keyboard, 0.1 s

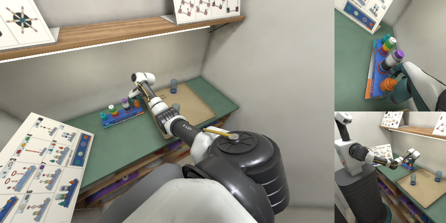R -218 592 553, 0 100 0, -100 0 -3, 37, tips 15 21 125, 24 73 125, 6 73 126, -10 40 66, -21 39 60. Base. Head -38 50. Camera 669, 1 78 63, 100 -1 0

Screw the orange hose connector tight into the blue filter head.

> s1 x1
